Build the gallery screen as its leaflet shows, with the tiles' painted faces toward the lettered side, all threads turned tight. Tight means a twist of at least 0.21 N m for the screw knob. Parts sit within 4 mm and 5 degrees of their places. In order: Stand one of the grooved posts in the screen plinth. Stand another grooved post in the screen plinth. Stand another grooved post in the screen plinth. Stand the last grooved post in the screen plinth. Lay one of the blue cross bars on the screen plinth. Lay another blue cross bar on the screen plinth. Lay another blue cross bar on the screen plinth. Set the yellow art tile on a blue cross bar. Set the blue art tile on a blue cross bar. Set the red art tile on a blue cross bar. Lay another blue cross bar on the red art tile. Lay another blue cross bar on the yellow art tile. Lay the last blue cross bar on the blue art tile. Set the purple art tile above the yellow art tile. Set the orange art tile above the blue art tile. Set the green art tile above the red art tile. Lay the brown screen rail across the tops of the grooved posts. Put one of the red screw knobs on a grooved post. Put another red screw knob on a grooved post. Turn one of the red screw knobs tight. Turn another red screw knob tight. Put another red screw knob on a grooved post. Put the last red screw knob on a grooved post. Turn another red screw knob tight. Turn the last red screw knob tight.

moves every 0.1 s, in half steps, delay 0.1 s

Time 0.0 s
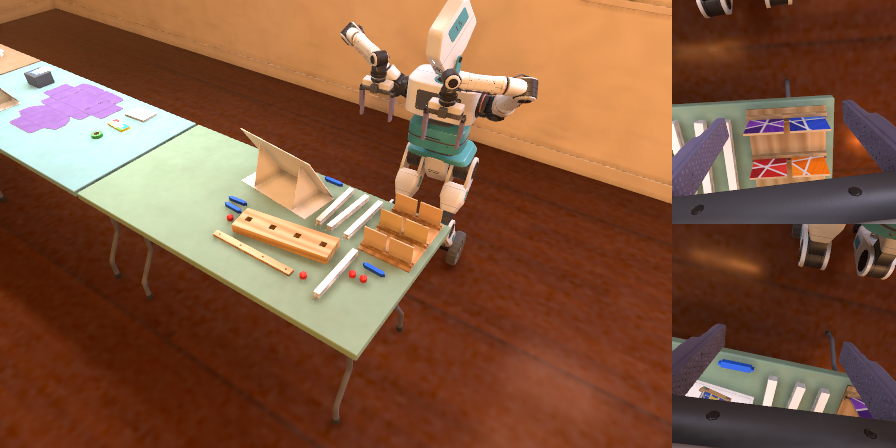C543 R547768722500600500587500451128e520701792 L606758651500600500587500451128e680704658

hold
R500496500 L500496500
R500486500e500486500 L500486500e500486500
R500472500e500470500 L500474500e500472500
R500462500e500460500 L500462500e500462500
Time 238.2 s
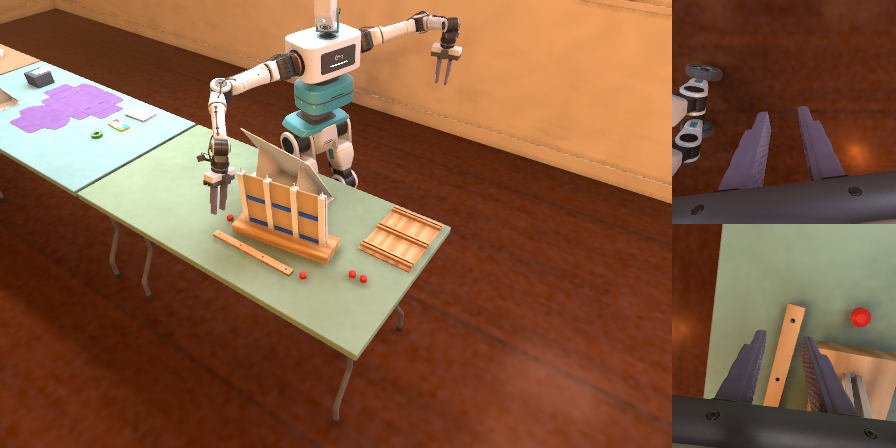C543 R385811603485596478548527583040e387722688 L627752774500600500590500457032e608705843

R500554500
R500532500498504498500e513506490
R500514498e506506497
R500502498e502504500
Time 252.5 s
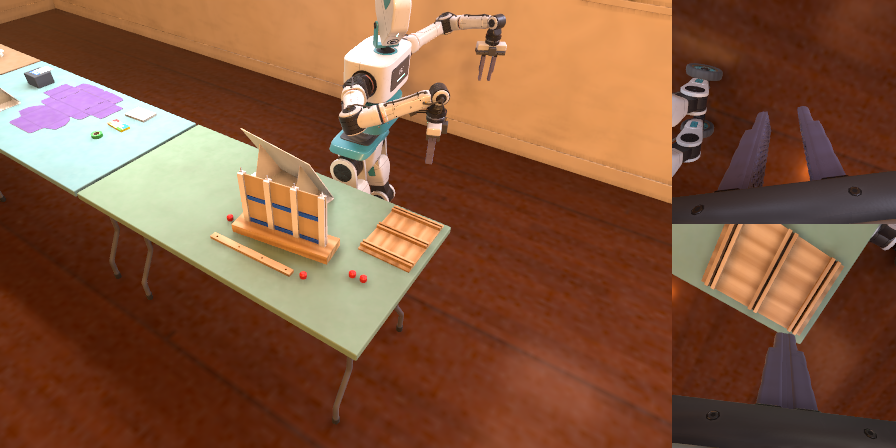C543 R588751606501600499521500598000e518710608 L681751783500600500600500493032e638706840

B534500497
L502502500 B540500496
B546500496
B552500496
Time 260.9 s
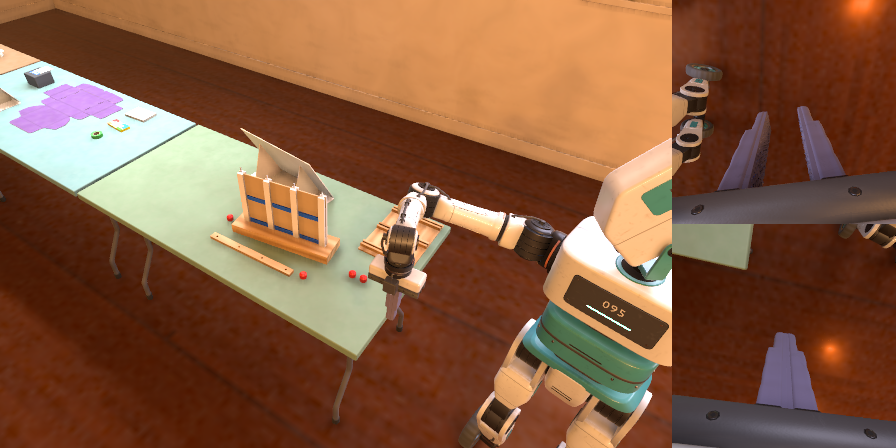C543 R537751432499600500586500448000e561710499 L675752289500600500462500408032e743706312

B551498453
L498500500 B555497451
B558497448
B561497445
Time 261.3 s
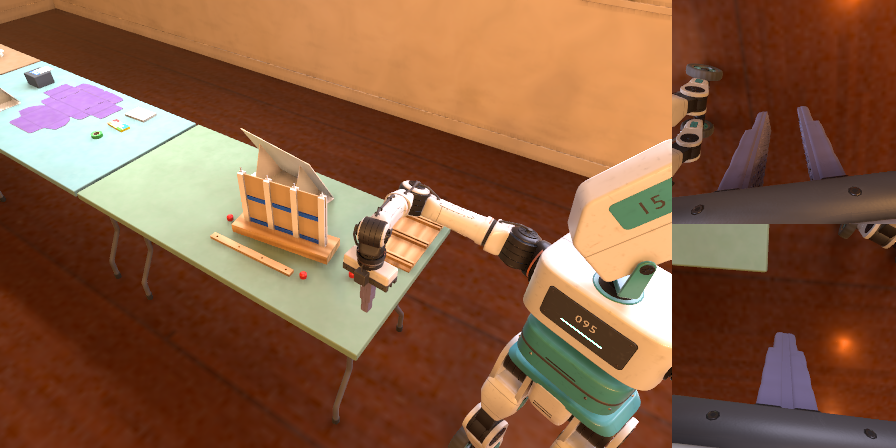C543 R520751439499600500577500437000e554710501 L637752277500600500449500414032e707706290

L498500501 B563497442
B565496440
B567496438
B569496437
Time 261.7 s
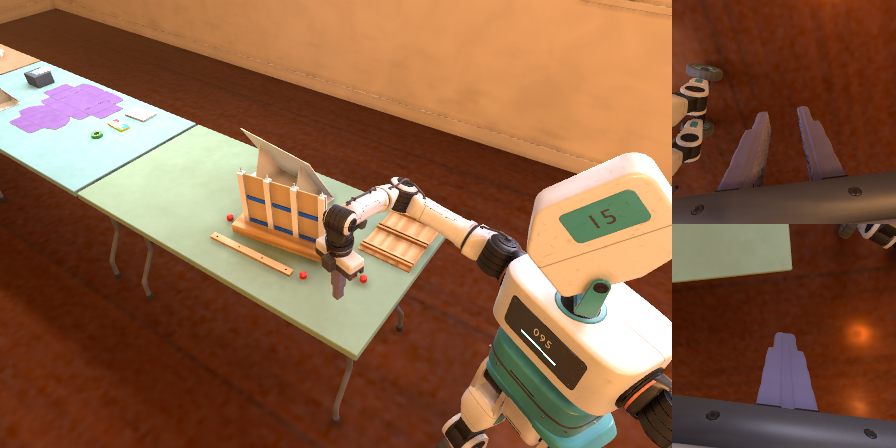C543 R502751450499600500565500424000e546710506 L587752270500600500434500424032e659706270

B571496436
B572496435
B573496434
B573495433
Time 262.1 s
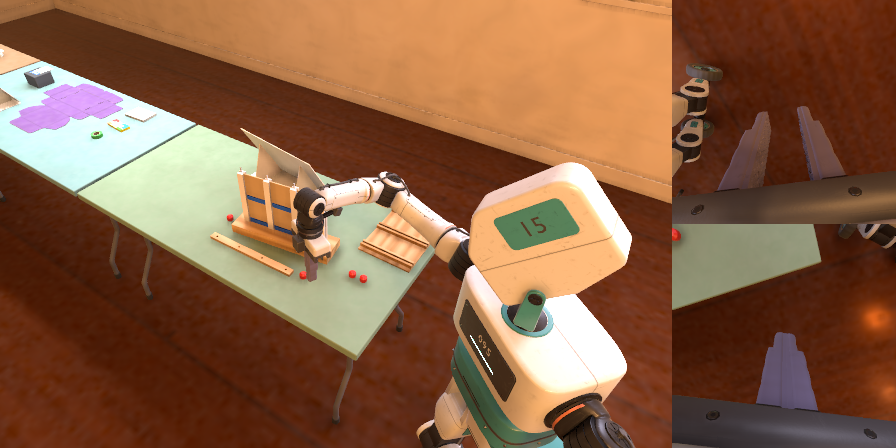C543 R482751468499600500546500411000e536710514 L525752273500600500419500441032e587706257

B573495433
B573495433
B573496434
B572496435
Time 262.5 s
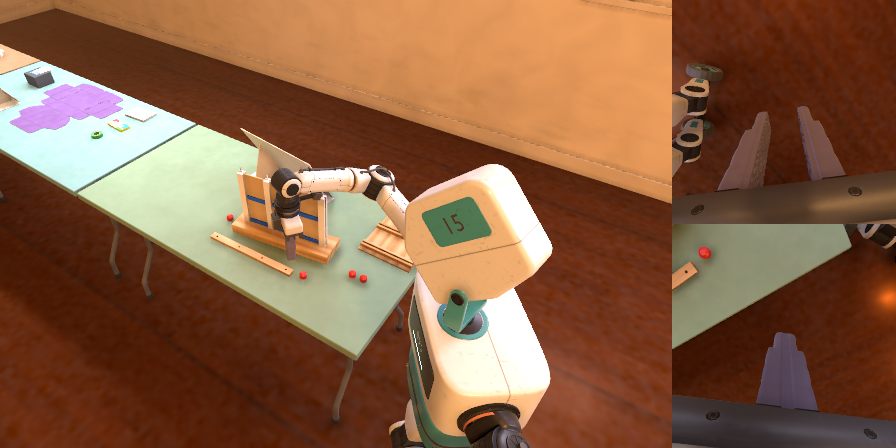C543 R467751489499600500527500404000e530710522 L469752290500600500409500459032e527706261

B571496436
B569496436
B568496438
R502500501 B566496440
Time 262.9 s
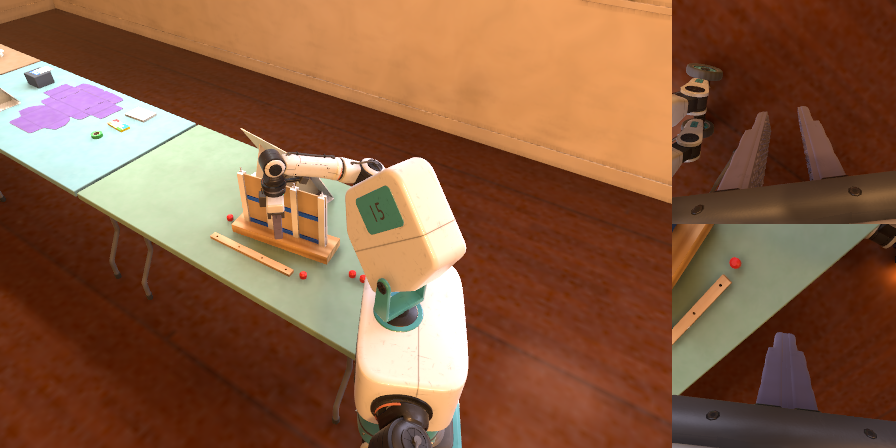C543 R457751511499600500507500400000e526710531 L420752315500600500402500478032e472706275

B563496442
B561497445
B558497447
B555498450
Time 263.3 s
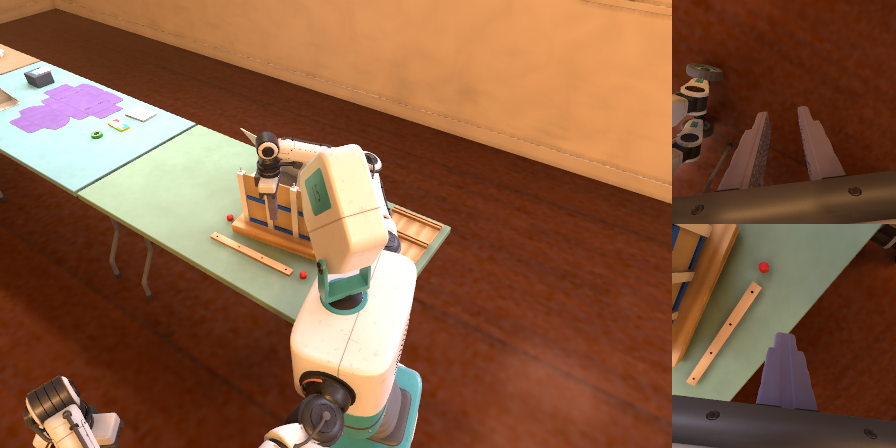C543 R453751530499600500492500400000e524710538 L385752342500600500400500493032e436706291

B552498453
B548498456
R500500500 B544498459
B540499463
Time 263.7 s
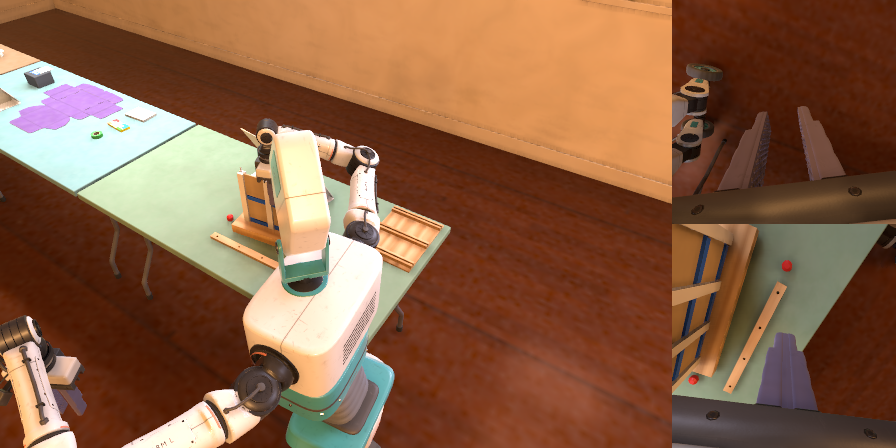C543 R451751550499600500476500403000e523710547 L354752376500600500400500510032e393706320

B537499467
L500500498 B532499471
R500500500 B528499475
B523500479
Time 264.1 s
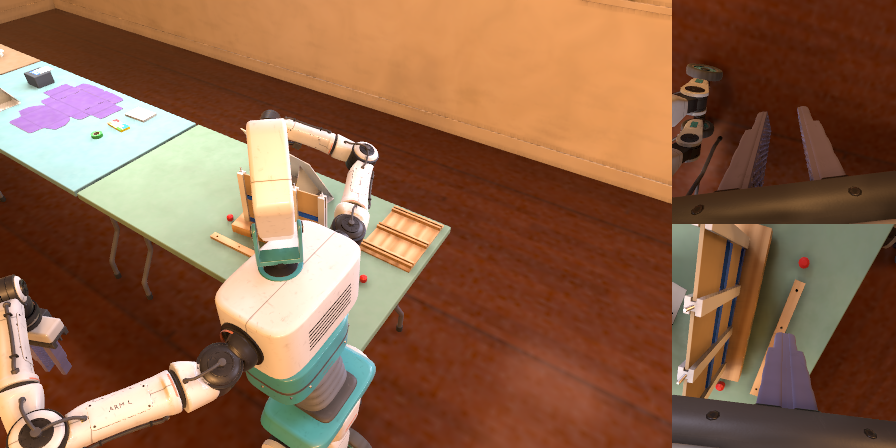C543 R452752561500600500467500406000e523710550 L340752396500600500402500518032e376706334

B519500483
R498498498 L500500496 B514500487
B509500492
B504500496
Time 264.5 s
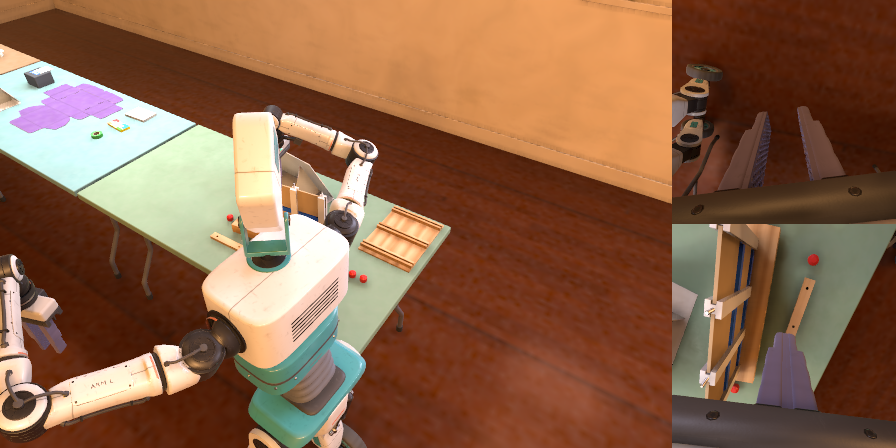C543 R453752567500600500462500407000e522710553 L331752409500600500403500524032e365706345

hold
hold
hold
hold
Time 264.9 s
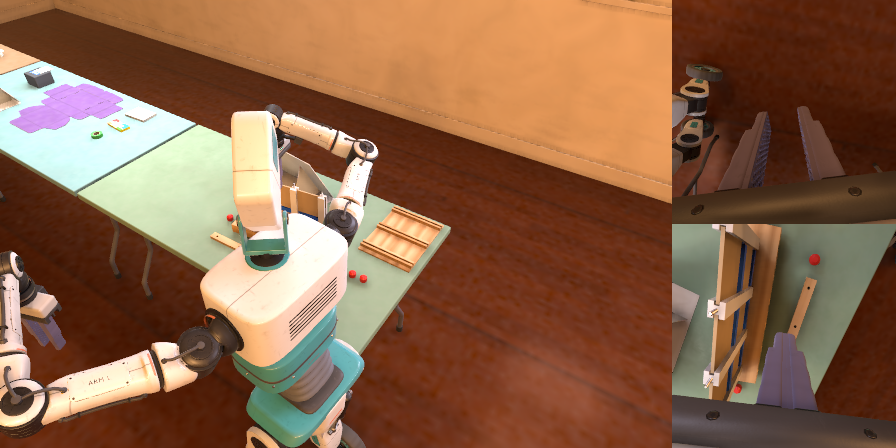C543 R453751568500600501461500408000e522710554 L331752410500600500403500525032e364706346

E499497
E496484
E493469
E492465
hold
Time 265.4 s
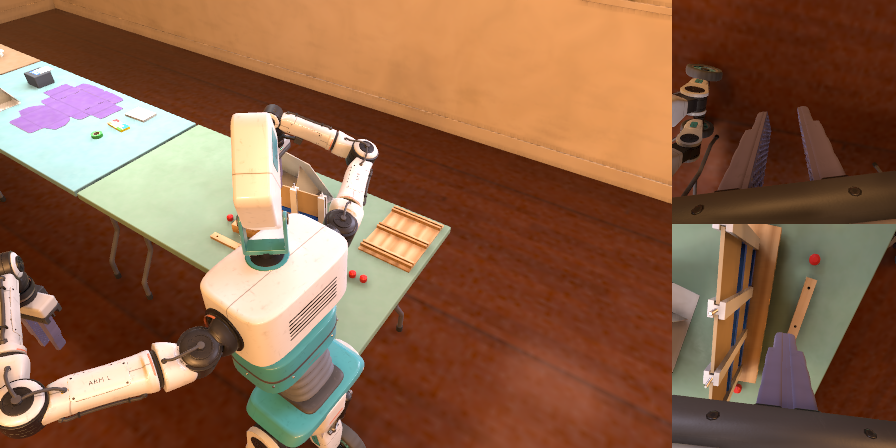C543 R453751568500600501461500408000e522710554 L331752410500600500403500525032e364706346

hold
hold
hold
hold
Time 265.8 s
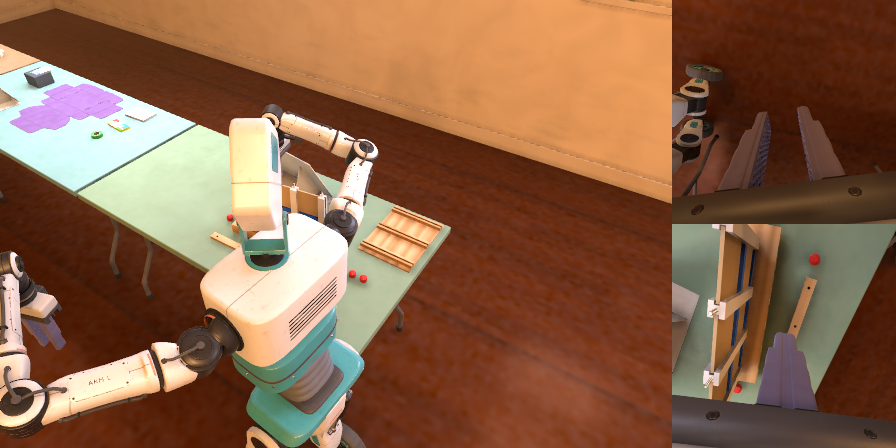C543 R453751568500600501461500408000e522710554 L331752410500600500403500524032e364706346

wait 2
R496510502500500500540
R490524502500502500540
R480546503500504500540
R470564507500504500540
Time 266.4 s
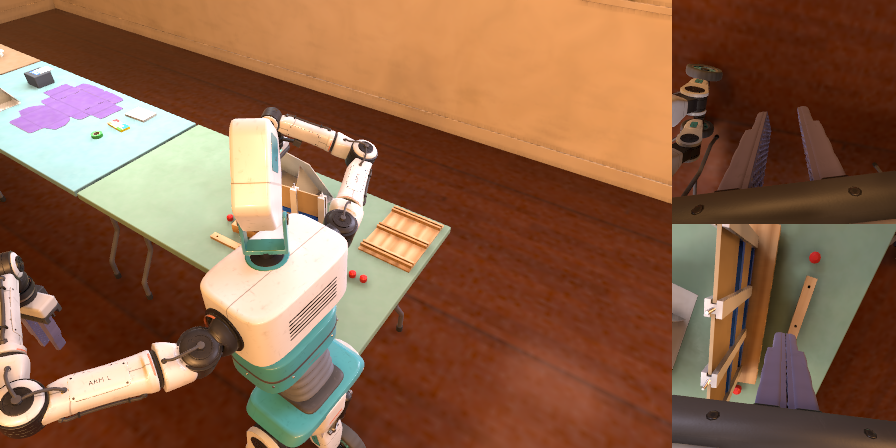C543 R451757568500600501460500408021e521711554 L331752410500600500403500525032e364706346

R462580508500504500533
R458590508500506500500
R458594508500506500500
R458594508500506502500e470520505
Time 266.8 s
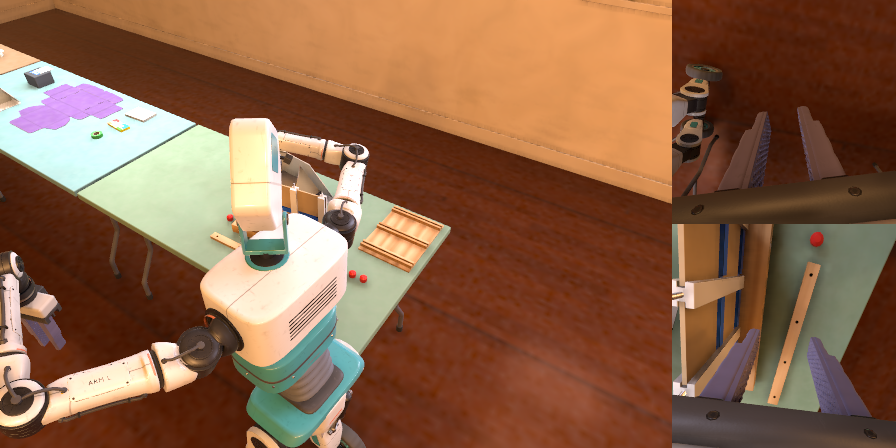C543 R443773570500600500457500410054e517715555 L331752410500600500403500525032e364706346

R458594508500506502500
R456592510502506502500
R456594510502506500500
R458594510500504500500
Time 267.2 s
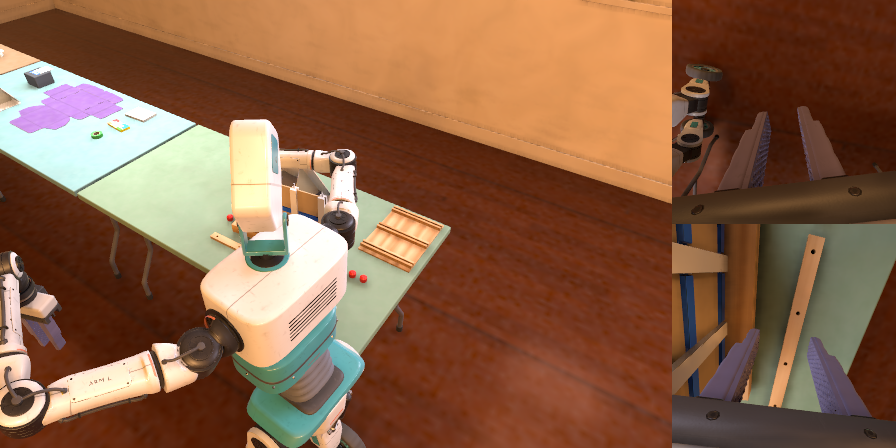C543 R433794572500600500453500412054e508720556 L331752410500600500403500524032e364706346

R458594508500504502500
R458592508502506502500e446532494
R462584508502506502500
R466570507502504502500
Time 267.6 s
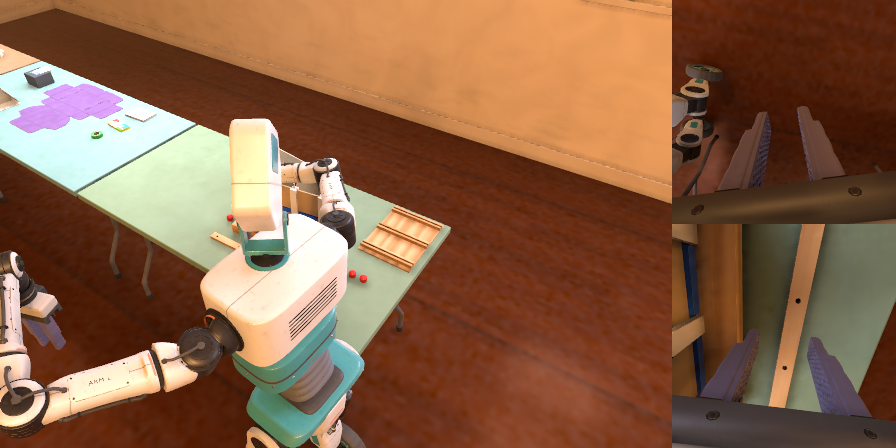C543 R424815574501600500449500414054e496728556 L331752410500600500403500525032e364706346

R476550505
R486528503500502500500
R494512502
hold
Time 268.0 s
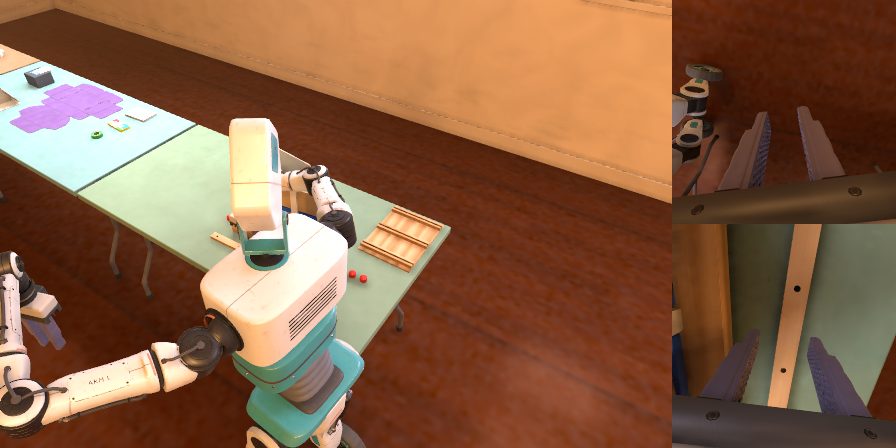C543 R419825574501600499447500415054e487734553 L331752410500600500403500525032e364706346

R500500502
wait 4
R502498500
hold
hold
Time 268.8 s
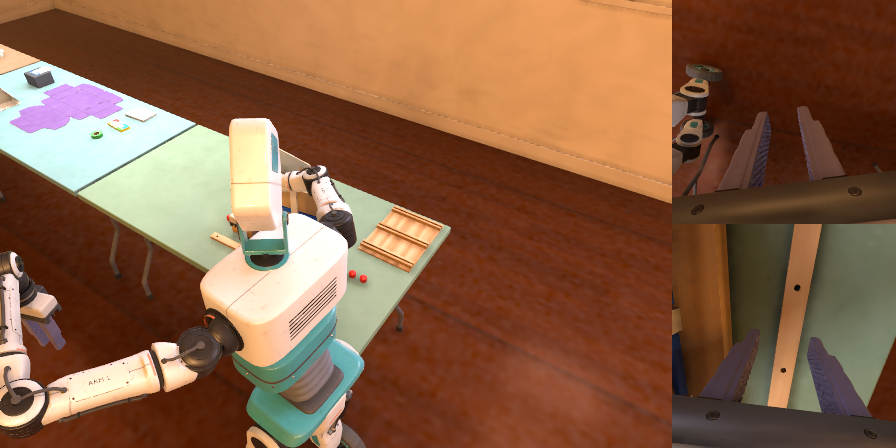C543 R420825575500600500448500415054e488734553 L331752410500600500403500524032e364706346

hold
R496516494
R494532492
R494548492
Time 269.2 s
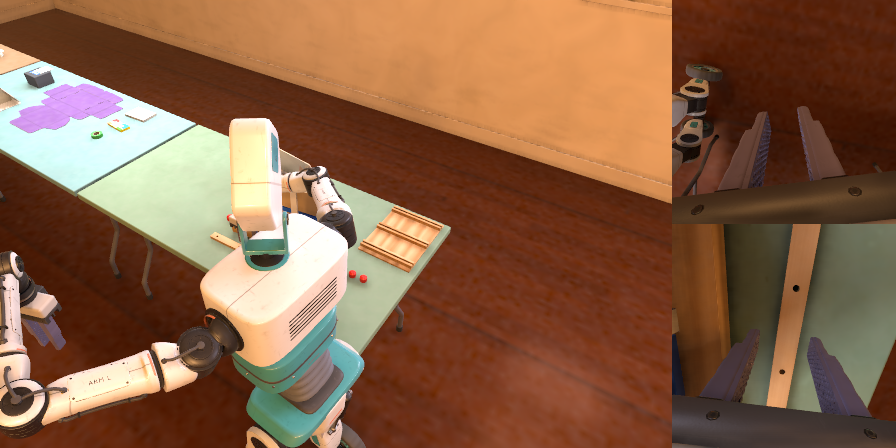C543 R419828574500600500448500415054e487736553 L331752410500600500403500525032e364706346

R496554494
R496546496
R498532500
R500516500502500502500
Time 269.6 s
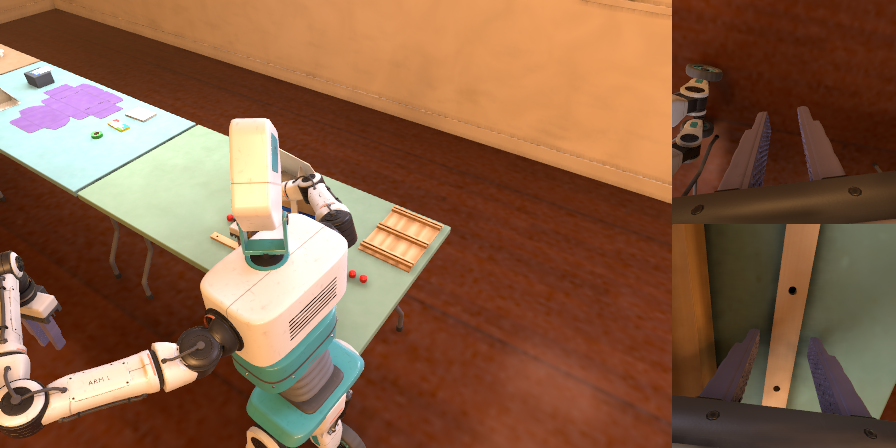C543 R418838573500600500448500415054e483741551 L331752410500600500403500525032e364706346

hold
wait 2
R500500500500500500460
R500500500500500500460
R500500500500500500460
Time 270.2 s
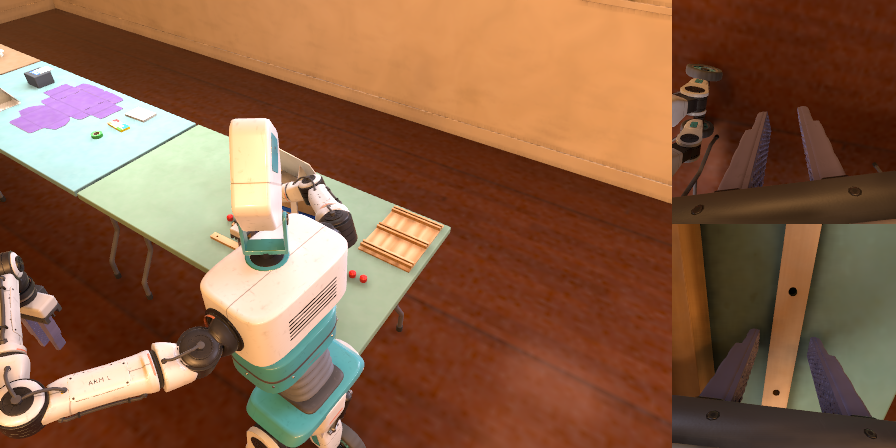C543 R418839573500600500448500415054e484741551 L331752410500600500403500525032e364706346

hold
R500500500500500500463
hold
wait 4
R500492500
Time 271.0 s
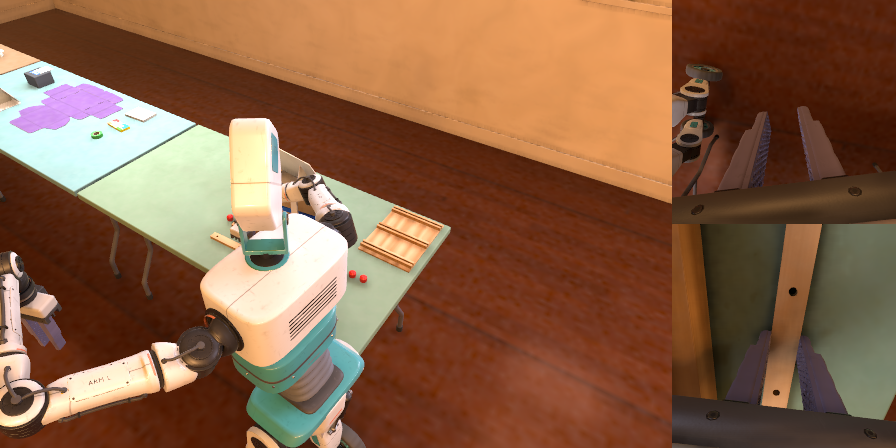C543 R418839573499600500448500415029e484741551 L331752410500600500403500525032e364706346

R500478500
R498454500e508472510
R498432500e511462512
R502414500e515458515
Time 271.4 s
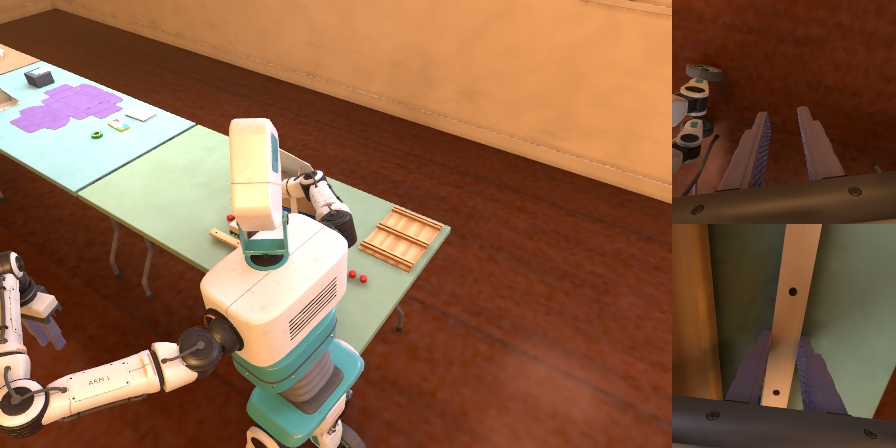C543 R418832573499600501448500415029e485738552 L331752410500600500403500524032e364706346

R500402498498498500500
R500396498498496500500
R500394500
R504396502500496498500
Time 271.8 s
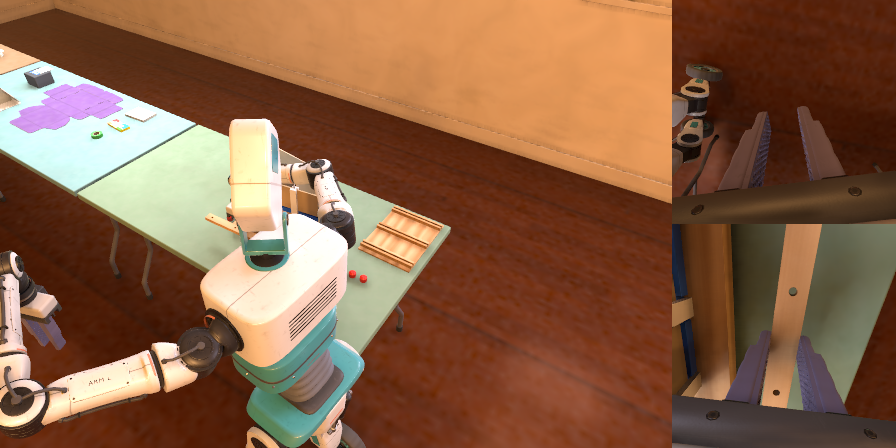C543 R418810573499600500449500414029e490729555 L331752410500600500403500524032e364706346

R510398506e512454505
R519404515500498500500
R533412523500496500500
R547418532
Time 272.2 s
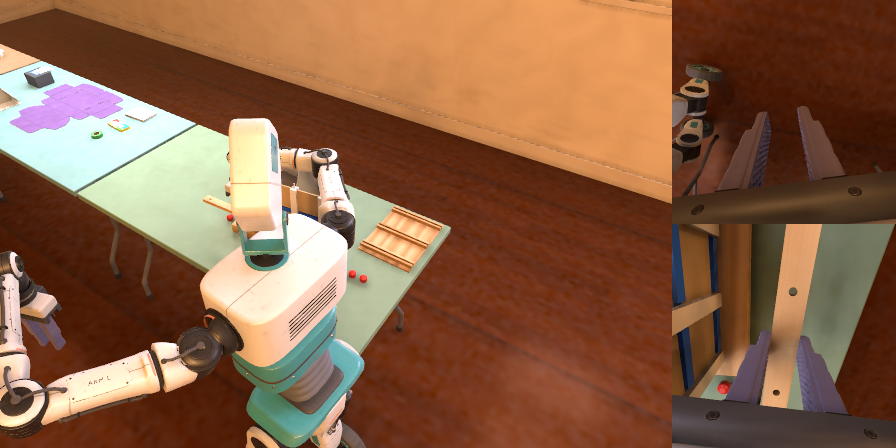C543 R422788575499600501451500413029e494719556 L331752410500600500403500525032e364706346

R554422540498498500500
R560424545498496500500
R560424545
R560424545502498500500e532470497
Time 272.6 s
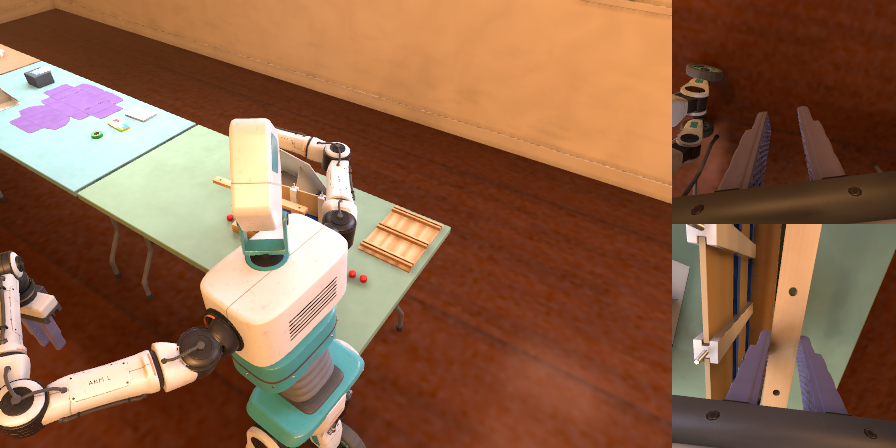C543 R434770584499600500454499411029e503714556 L331752410500600500403500525032e364706346

R560428543502498498500
R556438540500496498500
R549456536
R537484528500498500500
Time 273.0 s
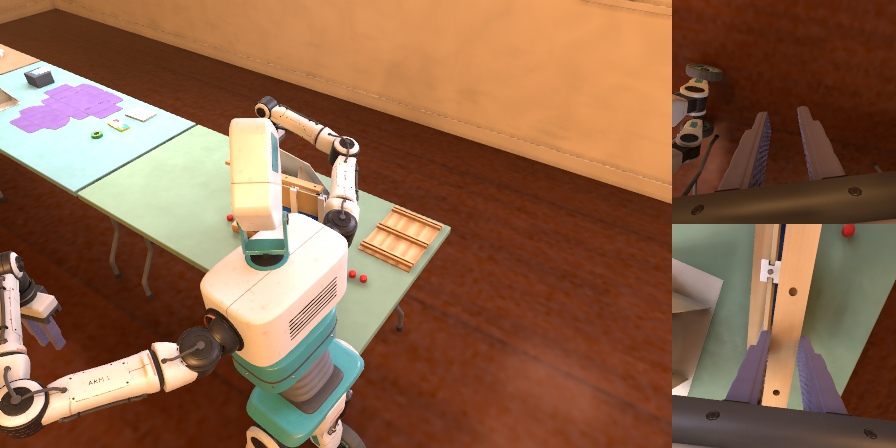C543 R446756593499600500456499410029e508709556 L331752410500600500403500524032e364706346

R525510517502498500500
R512522509
R504524502
R498516500
